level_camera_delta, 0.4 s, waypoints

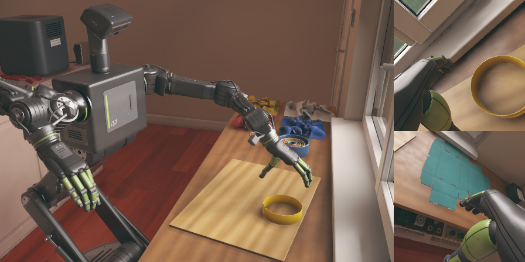R -290 492 796, 0 100 0, 87 0 -50, 96, tips 15 -12 123, 21 106 124, 4 106 125, -13 107 122, -28 104 102. L 281 638 1109, 1 100 -1, -92 1 40, 96, tips 15 27 114, 21 -121 114, 5 -121 116, -13 -121 112, -29 -118 91. Base. Camera 728, 0 38 92, 100 1 0

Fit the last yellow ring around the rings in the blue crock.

R500500499 L481521436500507500500t500500500i500500500m500500500r500500500l500500500 B500500500
